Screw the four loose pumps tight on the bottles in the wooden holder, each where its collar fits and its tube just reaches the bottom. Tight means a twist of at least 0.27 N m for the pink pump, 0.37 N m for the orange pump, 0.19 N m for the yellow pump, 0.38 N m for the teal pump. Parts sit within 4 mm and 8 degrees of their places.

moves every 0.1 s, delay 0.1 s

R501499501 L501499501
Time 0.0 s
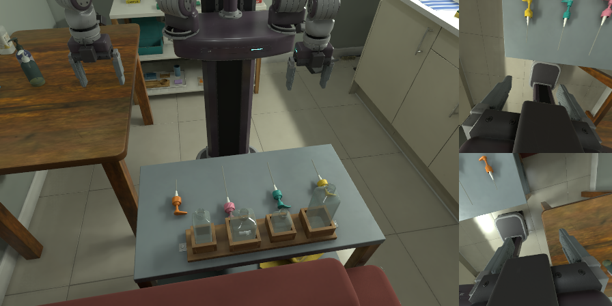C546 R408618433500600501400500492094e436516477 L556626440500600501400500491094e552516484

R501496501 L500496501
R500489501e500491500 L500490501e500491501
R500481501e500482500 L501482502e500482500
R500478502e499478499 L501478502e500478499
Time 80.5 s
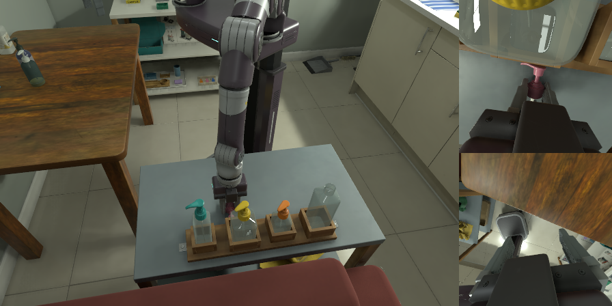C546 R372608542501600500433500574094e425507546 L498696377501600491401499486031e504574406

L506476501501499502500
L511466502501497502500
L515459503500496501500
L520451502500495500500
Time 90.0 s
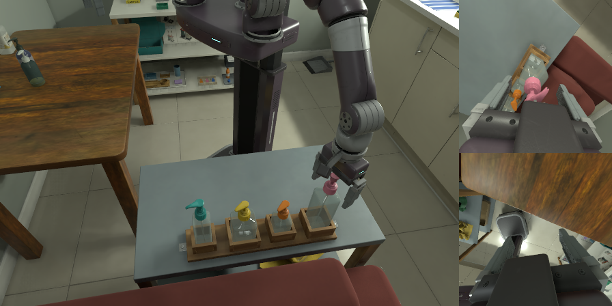C546 R372608541501600500433500574094e425507546 L561651361500600500552500415094e546546410

hold
hold
L500498502
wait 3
L500501504500499500460
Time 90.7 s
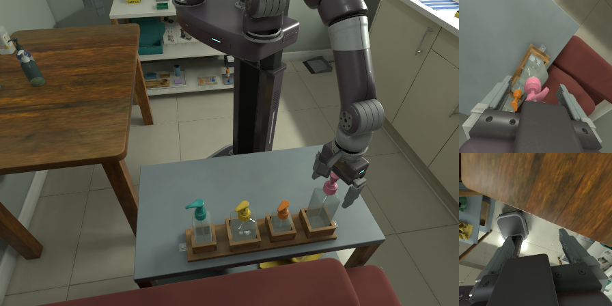C546 R372608541501600500433500574094e425507546 L561650361500600500551500414094e546546410

L499502507500499500460
L499501506500500500460
hold
hold
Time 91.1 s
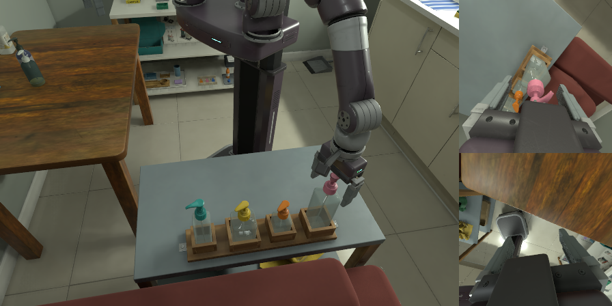C546 R372608541501600500433500574094e425507546 L561651363500600500552500414082e546545410

L501499501499500500460
L501499501499500500460
L500499501500500500464
hold
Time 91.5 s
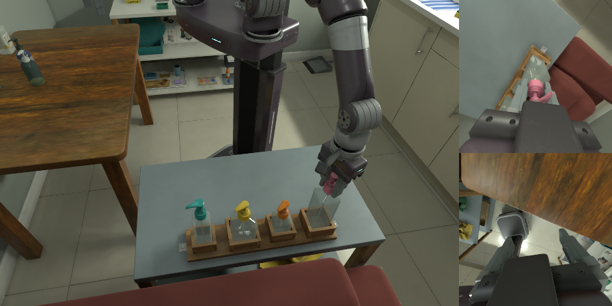C546 R372608541501600500433500574094e425507546 L561651363500600500552500414032e546545410

L500499501500504500500
L500499501500524500500
L500499501500545499500
L500500502500557499500
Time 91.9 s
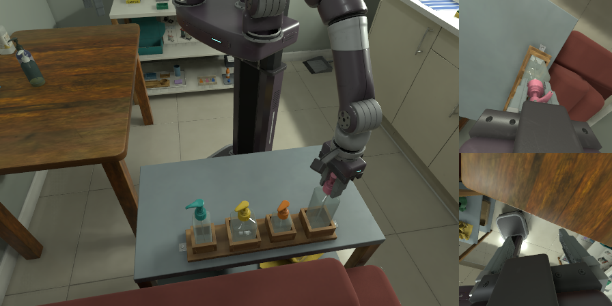C546 R372608541501600500433500574094e425507546 L561651363500600500531500405032e546545410

L500500502500559499500
L500500503500559499500
L500500503500559499500
L500500503500560499500
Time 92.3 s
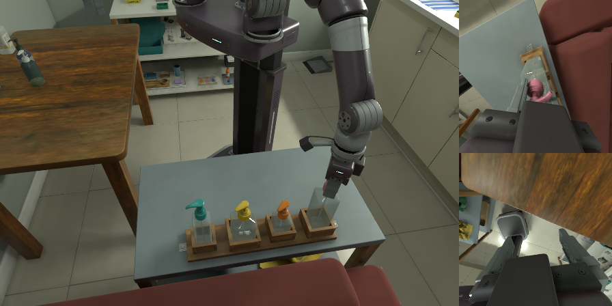C546 R372608541501600501433500574094e425507546 L561651362499600500450499414032e546545410

L500500503500560499500
L500500503500560499500
L501500504500560499500
L501500504500559499500
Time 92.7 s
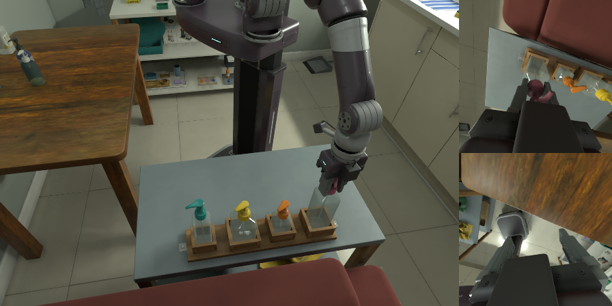C546 R372608541501600500433500574094e425507546 L561652362499600500402499482032e546546410

L501500504500559499500
L501500503500559498500
L501500503500559498500
L501500503500559498500
